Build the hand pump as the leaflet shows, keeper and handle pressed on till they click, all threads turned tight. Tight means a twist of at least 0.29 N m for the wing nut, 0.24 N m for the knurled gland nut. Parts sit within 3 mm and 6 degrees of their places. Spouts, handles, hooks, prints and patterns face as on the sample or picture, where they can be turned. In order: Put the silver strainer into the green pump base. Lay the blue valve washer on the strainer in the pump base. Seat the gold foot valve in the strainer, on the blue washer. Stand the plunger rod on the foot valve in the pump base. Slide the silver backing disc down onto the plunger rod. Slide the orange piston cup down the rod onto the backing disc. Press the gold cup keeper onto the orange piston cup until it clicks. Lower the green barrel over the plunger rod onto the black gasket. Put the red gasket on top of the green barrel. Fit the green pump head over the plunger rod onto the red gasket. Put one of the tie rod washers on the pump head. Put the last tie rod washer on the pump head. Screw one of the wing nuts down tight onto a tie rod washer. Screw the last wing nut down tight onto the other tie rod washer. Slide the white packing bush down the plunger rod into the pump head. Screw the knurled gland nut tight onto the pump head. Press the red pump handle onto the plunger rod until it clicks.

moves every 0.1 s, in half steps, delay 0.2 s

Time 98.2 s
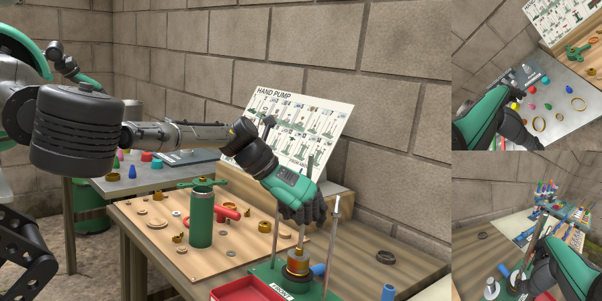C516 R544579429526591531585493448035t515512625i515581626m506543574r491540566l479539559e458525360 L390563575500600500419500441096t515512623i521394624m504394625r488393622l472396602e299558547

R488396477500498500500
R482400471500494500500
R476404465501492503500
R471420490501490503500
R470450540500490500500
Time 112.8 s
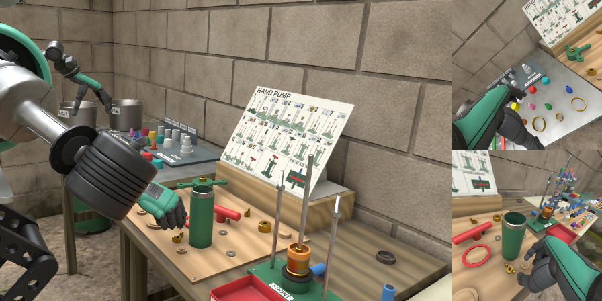C516 R472606465517592537594497465016t515525624i516568625m506544575r490540566l479539560e464544375 L390563575500600500419500441096t515512623i521394624m504394625r488393622l472396602e299558547

R439510589500496500500e499556606
R448504594500496500500e492546606
R458494600500496500500e487534606
R472484604500496500500e486522603
R485474605500496500500e488508597
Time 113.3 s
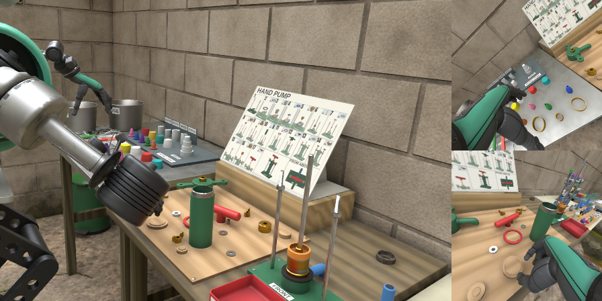C516 R455609489516592537595496468016t515525624i516568625m506544575r490540566l479539560e464561403 L390563575500600500419500441096t515512623i521394624m504394625r488393622l472396602e299558547

R495468604500496500500e486496591
R501464602502496501500e485488586
R503468603502496501500e481484584
R506474605e477482584
R505494591500498500500e473486570
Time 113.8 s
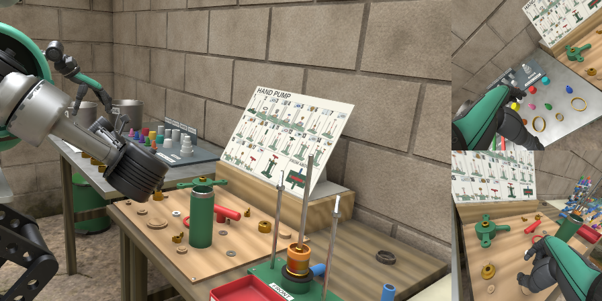C516 R452602518515592537596497471016t515525624i516568625m506544575r490540566l479539560e460562430 L390563575500600500419500441096t515512623i521394624m504394625r488393622l472396602e299558547

R503528567
R503546539501498498500
R504546514
R502532501502498501500
hold
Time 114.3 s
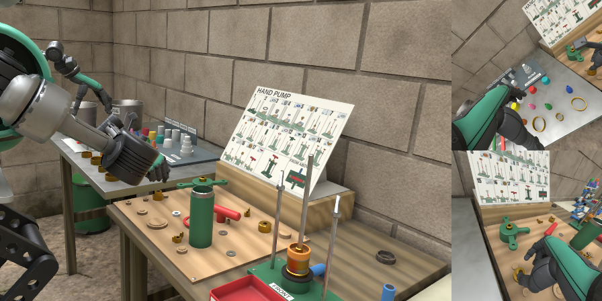C516 R453606537514592537596496472016t515525624i516568625m506544575r490540566l479539560e453560446 L390563575500600500419500441096t515512623i521394624m504394625r488393622l472396602e299558547

hold
R499500497
hold
R501508498
R500522500
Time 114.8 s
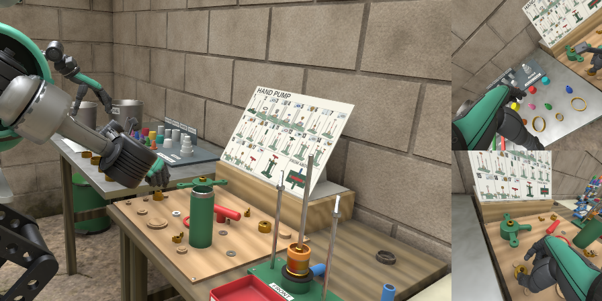C516 R453609536513592537596497473016t515525624i516568625m506544575r490540566l479539560e452562446 L390563575500600500419500441096t515512623i521394624m504394625r488393622l472396602e299558547

R498530499
R498530499
R501520498501500498500
R500508500
hold
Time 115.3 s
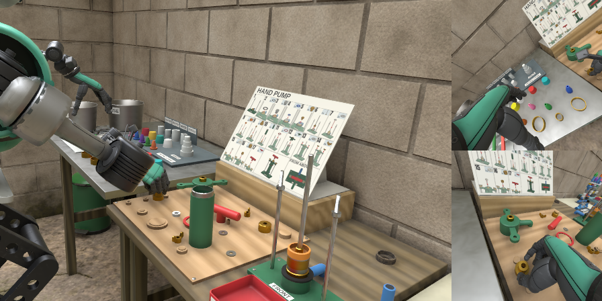C516 R453616536514592537596497473016t515525624i516568625m506544575r490540566l479539560e450564445 L390563575500600500419500441096t515512623i521394624m504394625r488393622l472396602e299558547

hold
Rt500505500i500496500
hold
Rt500505500i500496500
Rt500504500i500496500
Rt500504500i500496500
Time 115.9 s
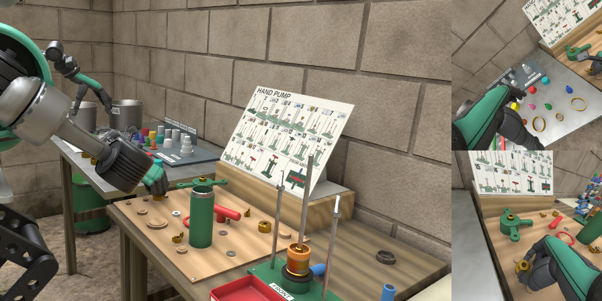C516 R453616536514592538596496473010t516529624i516565625m506544574r490540566l479539560e450564445 L390563575500600500419500441096t515512623i521394624m504394625r488393622l472396602e299558547

Rt500503499i500497499l500500499
Rt500511497i501489497m500500497r500500498l500500498
Rt502518493i503482493r500500497l501500497
R500488500t502520493i504480493m500500497r500500497e508490502
R501466498t502521493i504480493m500500497r500500497l501501497
R510446487m500500497r500500497
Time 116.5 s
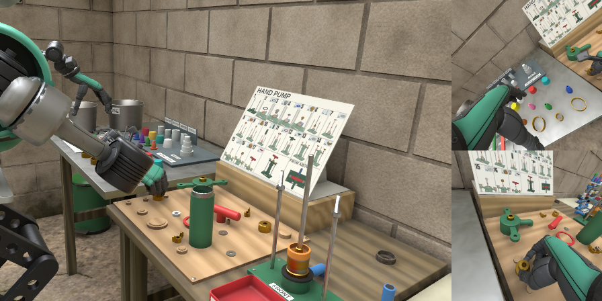C516 R453616536514592538596496473006t515531624i516562625m506544572r490540564l479539558e450564445 L390563575500600500419500441096t515512623i521394624m504394625r488393622l472396602e299558547

R526434467i501480492m500500497r500500497l500500498
R541428450m500500497r500500497l500500498
R550428439e550472441
R552430435t504520493m500500497r500501497l500501498e549468436
R553428433500502500500e543468435
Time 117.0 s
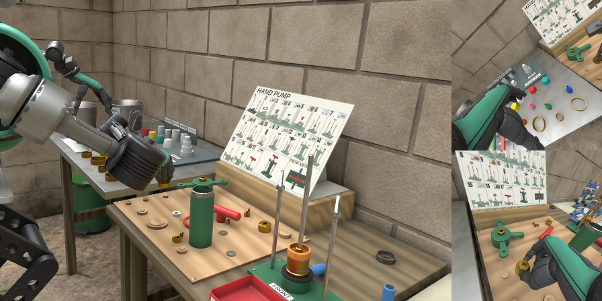C516 R460600528514591538596496473006t515532624i516562625m506544567r490540560l479540554e458560439 L390563575500600499419500441096t515512623i521394624m504394625r488393622l472396602e299558547

R554430432m500500497l500501498e538470434
R554432432t502521493m500501498r500501499e532468433
R554434432500502500500e527468430
R555432433500504500500e523464432
R556434431t501521493m500500499r499501499l500501499
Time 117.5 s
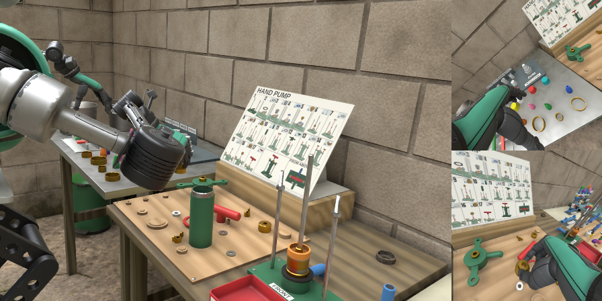C516 R474581510514591538596497472006t517532624i515562625m506545563r490541557l478541551e469552421 L390563575500600499419500441096t515512623i521394624m504394625r488393622l472396602e299558547

R556434431498504499500
R556434431
R558436432500502500500
R558438432499502502500e499458430
R558438432499504502500e495456432
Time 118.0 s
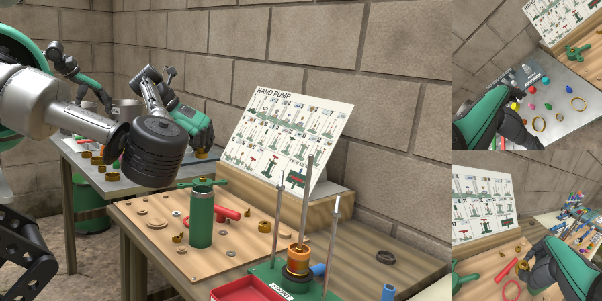C516 R490564491516591537595496469006t516532624i515562625m507545562r490542556l478542551e473542401 L390563575500600499419500441096t515512623i521394624m504394625r488393622l472396602e299558547

R559438430500504500500
R559440430
R562444429498502499500
R563446428
R564452426501502498500
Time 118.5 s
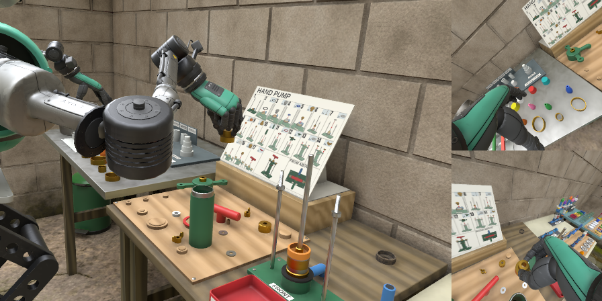C516 R506547472516592537594497467006t516532624i515562625m507545562r490542556l478542551e471532383 L390563575500600500419500441096t515512623i521394624m504394625r488393622l472396602e299558547

R567458424
R569464422
R570472420
R572482419
R572490419
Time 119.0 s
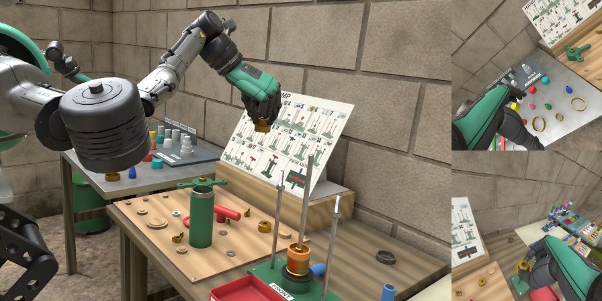C516 R524536451516592537594497466006t516532624i515562625m507545562r490542556l478542551e464525369 L390563575500600500419500441096t515512623i521394624m504394625r488393622l472396602e299558547

R567498424
R563502430
R546510448
R522524474
R507524492
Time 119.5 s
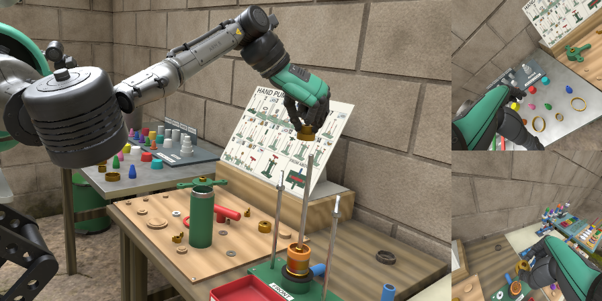C516 R543535431516592537594497466006t516532624i515562625m507545562r490542556l478542551e459521361 L390563575500600500419500441096t515512623i521394624m504394625r488393622l472396602e299558547

R500512500
Rt500521492r500501500
hold
hold
R498506499t504531486i506469485m500500501l500500501
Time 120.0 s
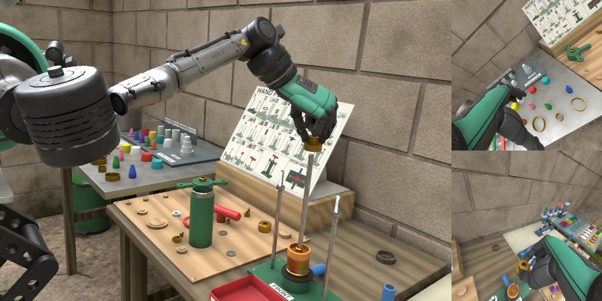C516 R544539429517592536594496466006t515532624i515562625m507545562r490543556l478542551e457521359 L390563575500600500419500441096t515512623i521394624m504394625r488393622l472396602e299558547

R498512499503500499500t506541478i508461477
R498516499i509460476
R498518499t506542477i508459475
R499524502i509459475l501500500
R500534500
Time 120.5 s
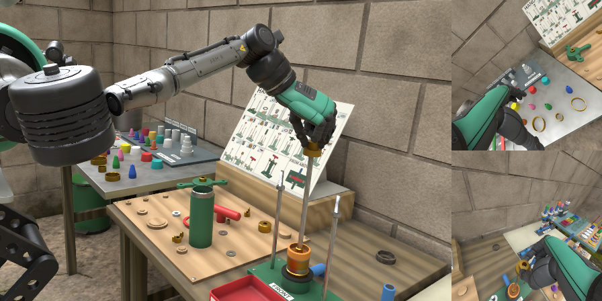C516 R544542429517591537594496466005t514533624i516562625m507545563r490543556l478542551e456520358 L390563575500600500419500441096t515512623i521394624m504394625r488393622l472396602e299558547

R500552500
R500568500
R500576500
R498578499
R498578499
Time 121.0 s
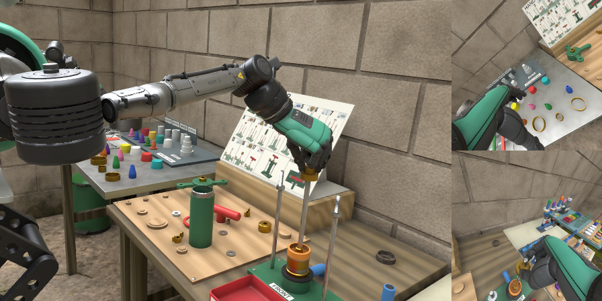C516 R544556429517591537594496466005t514533624i515562625m507545563r490543556l478542551e454520356 L390563575500600500419500441096t515512623i521394624m504394625r488393622l472396602e299558547

R499580497
R501580498
R500576500
R500574500
R500570500
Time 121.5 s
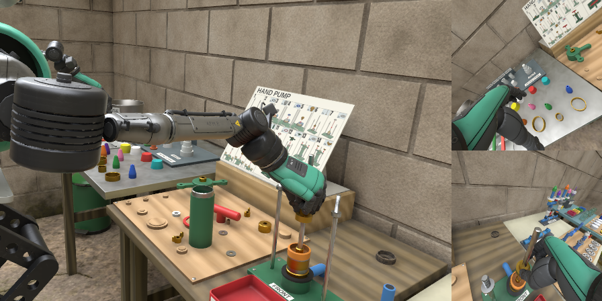C516 R544578429517591537594496467005t514533624i515562625m507545563r490543556l478542551e455523357 L390563575500600500419500441096t515512623i521394624m504394625r488393622l472396602e299558547

R498556499
R498538499t508541477m500500499
R498528499
R500522500
R500520500e506502506
